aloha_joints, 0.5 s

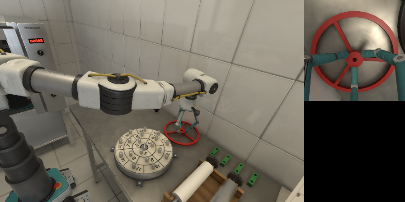R joints 79 61 -77 42 -96 87 49, 587 -617 27, 0 0 -100, -37 93 0, 29, tips 0 -20 199, 19 10 199, -19 11 199. Torso joints 369. Base. Camera 6 -819 543, 70 50 -51, 61 -79 7
[1.374, 1.067, -1.338, 0.735, -1.671, 1.510, 0.851, 0.17, 0.000, -0.020, 0.199, 0.019, 0.010, 0.199, -0.019, 0.011, 0.199, 0.369, 0.000, 0.000, 0.000]

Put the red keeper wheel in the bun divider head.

[1.447, 1.250, -1.318, 1.055, -1.668, 1.636, 0.989, 0.08, 0.000, -0.008, 0.195, 0.002, 0.002, 0.193, 0.001, 0.000, 0.192, 0.370, 0.000, 0.000, 0.000]
